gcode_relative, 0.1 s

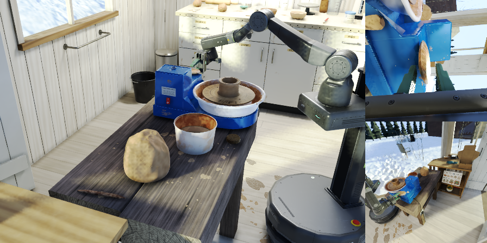R 645 -395 160, 67 74 -9, 6 6 100, 35. Base. Camera 1151 1326 801, -23 -85 -47, -97 25 1

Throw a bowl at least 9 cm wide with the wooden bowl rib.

G91 G1 X1.1 Y1.9 Z0.0
